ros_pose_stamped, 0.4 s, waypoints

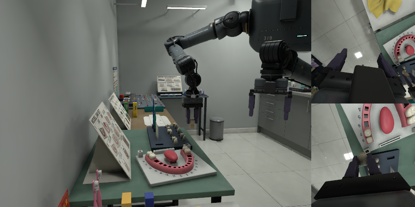R 288 -372 189, -1 0 -100, 56 -83 -1, 29. L 462 -33 299, 0 0 -100, 0 -100 0, 94. Base. Camera 1256 -13 467, -85 -50 -18, -51 86 -1
right_pose: {position: {x: 0.2881, y: -0.3720, z: 0.1894}, orientation: {x: -0.956, y: -0.294, z: 0.002, w: 0.002}}
right_gripper: {position: 0.0291}
left_pose: {position: {x: 0.4621, y: -0.0332, z: 0.2990}, orientation: {x: -1.000, y: 0.000, z: 0.000, w: 0.000}}
left_gripper: {position: 0.0940}
base: {forward: 0.0000, left: 0.0000, turn_left: 0.000}

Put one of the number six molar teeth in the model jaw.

right_pose: {position: {x: 0.3618, y: -0.3476, z: 0.1947}, orientation: {x: -0.959, y: -0.283, z: 0.003, w: 0.002}}
right_gripper: {position: 0.0000}
left_pose: {position: {x: 0.4621, y: -0.0331, z: 0.2991}, orientation: {x: -1.000, y: 0.000, z: 0.000, w: 0.000}}
